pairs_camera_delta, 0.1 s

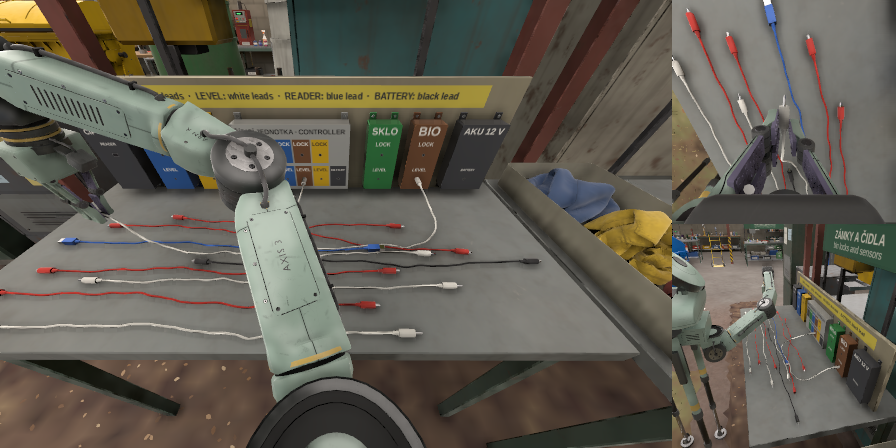R -480 -28 450, -10 72 69, 29 -64 71, 12. Base. Head 0 42. Camera 407, 0 -74 -67

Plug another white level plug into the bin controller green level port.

position x=+27 y=-38 z=-15 rotation rx=+0.0 ry=+6.0 rz=+6.1 grip=-12 | base forward=+0 left=+0 turn_left=+0.0
